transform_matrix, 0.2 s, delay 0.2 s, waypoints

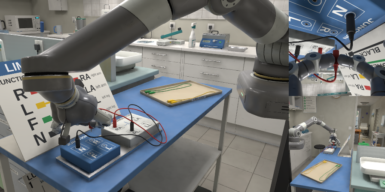R 607 269 97, 7 -70 -71, 100 7 2, 4, tips 0 -16 159, 30 95 176, 0 11 162, -30 94 176. Base. Camera 299 857 409, 22 -92 -33, -97 -24 1
matrix: -0.035 0.997 0.067 0.607 0.713 0.072 -0.698 0.269 -0.700 0.024 -0.713 0.097; gripper: 0.004; thumb: 0.000 -0.016 0.159; index: 0.030 0.095 0.176; middle: 0.000 0.011 0.162; ring: -0.030 0.094 0.176
base: 0.000 0.000 0.000

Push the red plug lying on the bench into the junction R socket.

matrix: -0.034 0.997 0.070 0.600 0.711 0.073 -0.700 0.278 -0.703 0.026 -0.711 0.081; gripper: 0.000; thumb: 0.000 -0.008 0.154; index: 0.030 0.094 0.176; middle: 0.000 -0.003 0.154
